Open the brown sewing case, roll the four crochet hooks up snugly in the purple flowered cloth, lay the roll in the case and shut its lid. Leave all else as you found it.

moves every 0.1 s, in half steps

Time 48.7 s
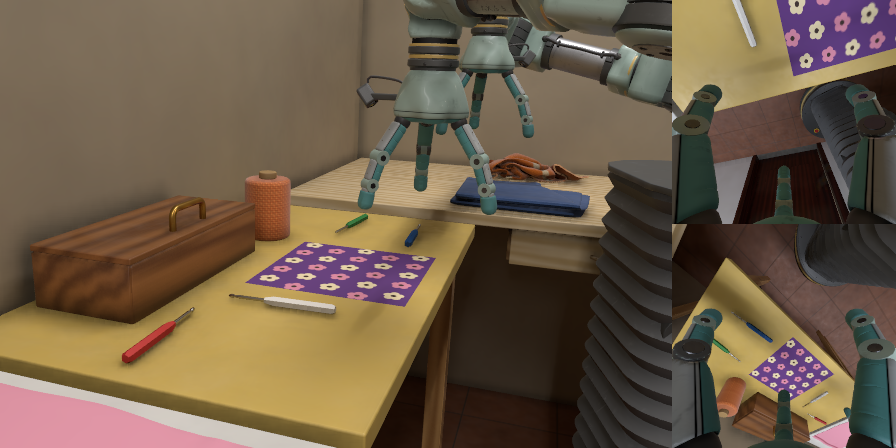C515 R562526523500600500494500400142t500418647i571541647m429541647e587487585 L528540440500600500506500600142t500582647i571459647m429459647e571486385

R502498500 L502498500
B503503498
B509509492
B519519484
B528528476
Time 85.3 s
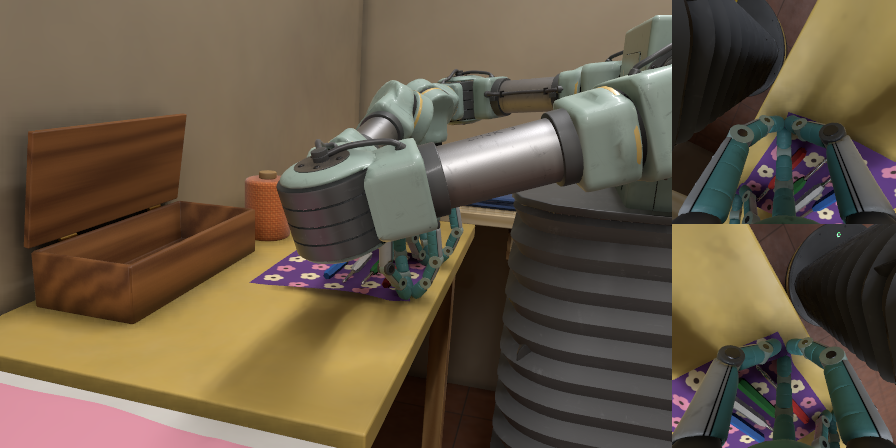C515 R541577497512599496519494402009t500488646i510506647m488507646e561517564 L527577457512599496425507434001t500509647i506496647m492495647e501534394

Rt500504501i496497500m504498500 Lt500495500i494503499m505503499
Rt500504501i496497500m504497500 Lt500494499i494503499m506504499
R500498498t500504500i495497500m504497500 Lt500495499m502501499
Rt500505500i495497500m504497500 Lt500493496i492505495m509505495
Rt500506499i494497499m505497499 Lt500488494i487508491m515509491
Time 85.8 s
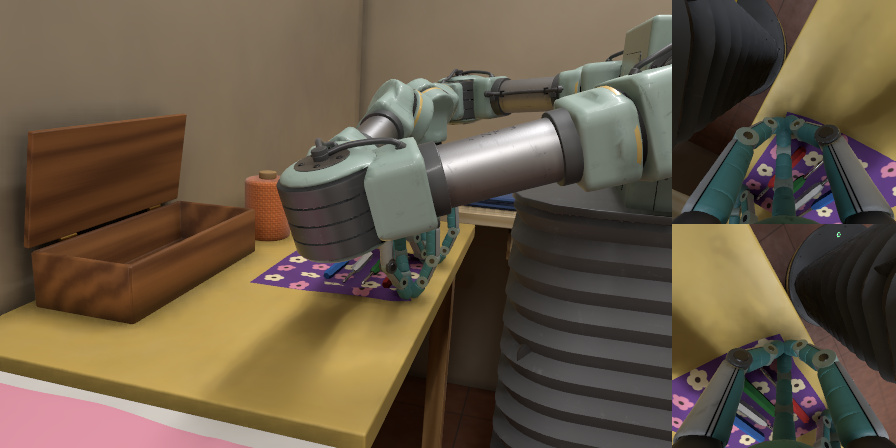C515 R541577497512599496519494402000t500493647i506503648m491505647e561517564 L527576457512599496425507434000t500508648i504497648m492495648e501533394

Rt500506499m501499499 Lt500485492i483510488m519511488
Rt500504498i494497497m504497498
Rt500508496i488493493m510493495
Rt500512493i483490489m515490491
Rt500514492i481489487m517489489
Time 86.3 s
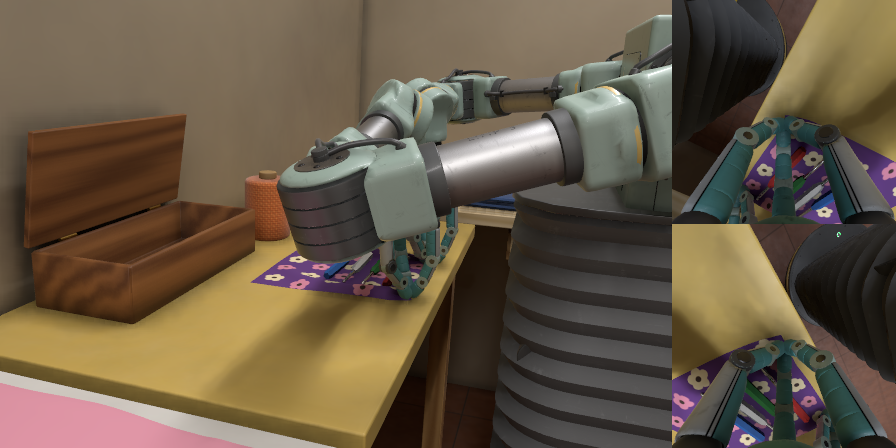C515 R540577497512599496519494402000t500494648i506503649m491506648e561516564 L527576457512599496425507434000t500508648i503498648m493495648e501533394

hold
hold
hold
hold
hold
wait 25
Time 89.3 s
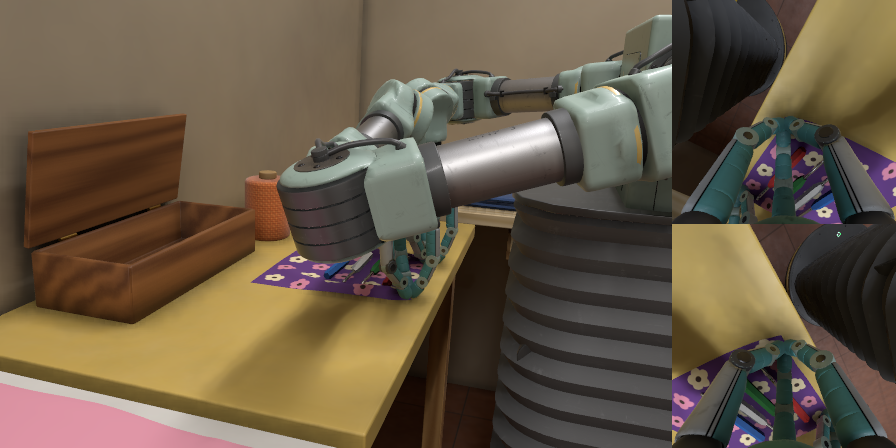C515 R540577497512599496519494402000t500494648i506503649m491506648e561517564 L527576457512599496425507434000t500508648i503498648m493495648e501533394

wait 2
R504486498498502492500 L504488498496502492500
R506474498495502484500 L506476498493504484500
R506474496495502484500 L506476498495504484500
hold
R504492498t500511495i485492491m513492493 L504492498t500488493i486509490m516510490
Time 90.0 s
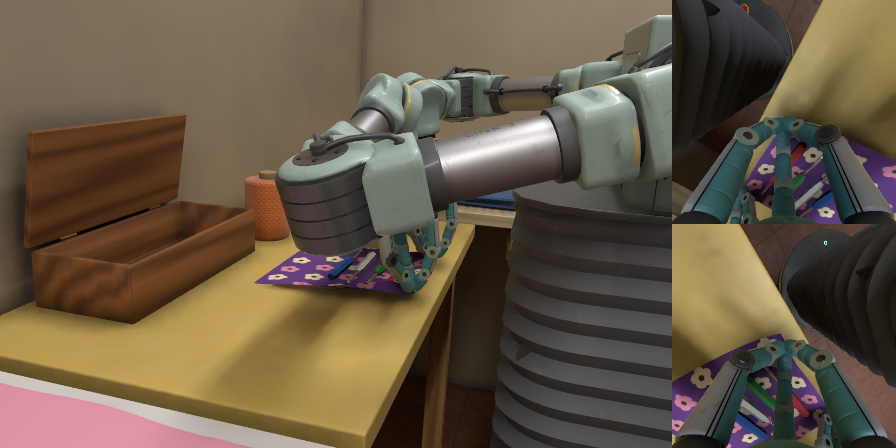C515 R541574497519598493517490402000t500494648i506503649m491506648e561515563 L528574457519598493425510435000t500507648i503497648m493495648e501532395

Rt500508496i489494493m510494495 Lt500491495i490506493m512508493
Lt500492496i491506494m510507494
hold
hold
Ri488493493m510493494
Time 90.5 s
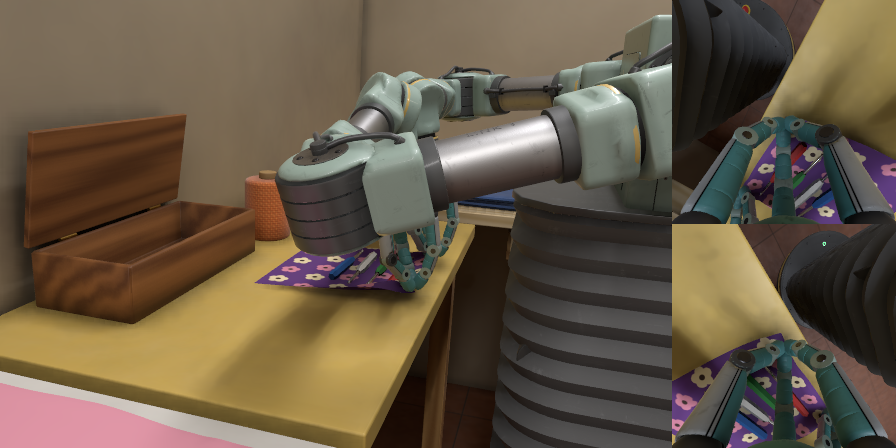C515 R541573497519598493517490402000t500494648i506503649m491506648e561515564 L528573457520598493425511435000t500508648i504497648m493495648e501532395

Ri488494494m510494495 Lm511507494
hold
hold
Ri489494493
hold
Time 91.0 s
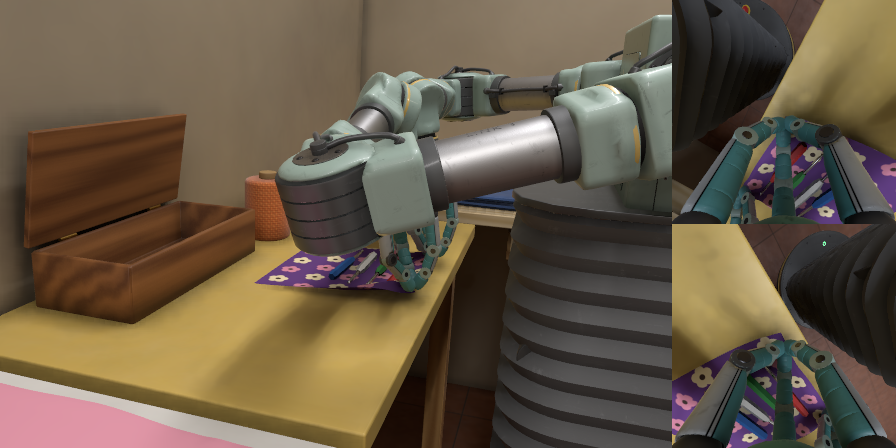C515 R541573497519598493517490402000t500494648i506503649m491506648e561515564 L528573457520598493425511435000t500508648i504497648m493495649e501532395

hold
hold
hold
hold
hold
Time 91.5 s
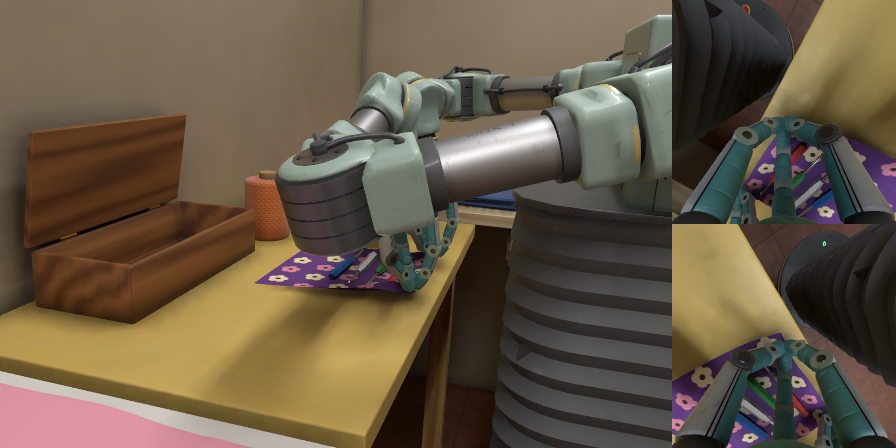C515 R541573497519598493517490402000t500494648i506503649m491506648e561515564 L528573457520598493425511435000t500508648i504497648m493495649e501532395

hold
hold
hold
hold
hold
R510488496500500504500 L508486496500500504500
